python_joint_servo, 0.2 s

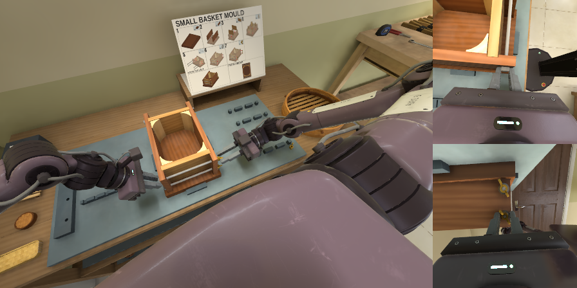R joints 11 95 -61 115 1 51 41, 336 -222 128, 18 95 -26, -98 18 -3, 21. L joints 79 43 -90 116 -60 4 -120, 382 6 128, -10 -49 -86, -98 19 0, 16. Torso joints 738. Base. Head -35 56. Camera 113 -42 637, 46 -32 -83, -57 -82 0
right.servo_j([0.195, 1.661, -1.066, 2.005, 0.016, 0.898, 0.713])
right.gripper.move(0.021)
left.servo_j([1.379, 0.742, -1.566, 2.020, -1.056, 0.074, -2.088])
left.gripper.move(0.016)
torso.move(0.738)
base.move(0.000, 0.000, 0.000)
head.move(-0.608, 0.975)

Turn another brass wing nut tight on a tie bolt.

right.servo_j([0.169, 1.664, -1.041, 2.007, 0.019, 0.897, 0.250])
right.gripper.move(0.046)
left.servo_j([1.379, 0.743, -1.566, 2.021, -1.055, 0.072, -2.086])
left.gripper.move(0.000)
head.move(-0.605, 0.975)
